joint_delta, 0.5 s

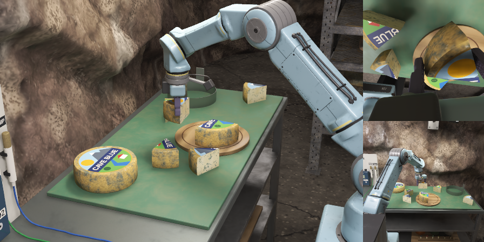R joints 18 43 -7 74 -15 75 -71, 628 -226 135, 0 1 -100, 40 -91 -1, 65. Torso joints 516. Camera 100 1099 733, 33 -85 -40, -93 -36 -1

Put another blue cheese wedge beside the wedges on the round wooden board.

R490467448572547465670491
